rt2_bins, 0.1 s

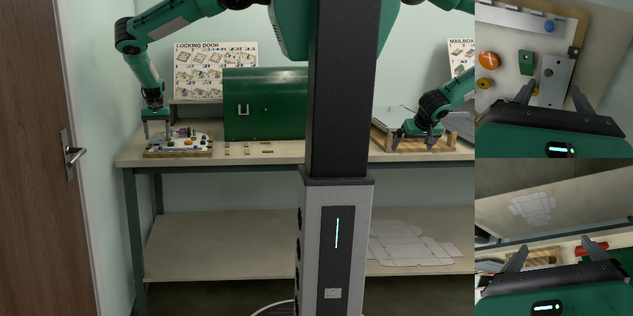R 200 -342 94, 59 0 -81, 0 100 0, 110. L 542 582 50, -1 0 -100, 0 100 0, 74. Base. Camera -1178 272 532, 95 -1 -32, -2 -100 -1

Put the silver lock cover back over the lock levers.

0 128 128 128 128 128 128 0 128 128 127 128 128 128 82 128 128 128
